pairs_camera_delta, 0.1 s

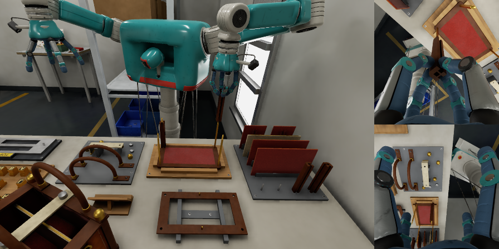R -424 -196 568, -2 85 52, 71 -36 61, 126, tips 0 -73 123, 72 0 123, 0 72 123, -72 0 123. L 119 -110 588, -2 84 54, 2 54 -84, 11, tips 0 13 123, 13 0 123, 0 -12 123, -12 0 123. Base. Camera 1306, 3 -85 -53

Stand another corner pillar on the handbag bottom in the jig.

R: position x=+0 y=+0 z=+0 thumb thumb_x=+0 thumb_y=+0 thumb_z=+0 index index_x=+0 index_y=+0 index_z=+0 middle middle_x=+0 middle_y=+0 middle_z=+0 ring ring_x=+0 ring_y=+0 ring_z=+0 | L: position x=+0 y=+8 z=+5 rotation rx=+0.0 ry=+0.0 rz=+0.1 grip=-11 thumb thumb_x=+0 thumb_y=-15 thumb_z=-9 index index_x=-23 index_y=-2 index_z=-15 middle middle_x=+1 middle_y=+25 middle_z=-16 ring ring_x=+23 ring_y=-2 ring_z=-15 | base forward=+0 left=+0 turn_left=+0.0
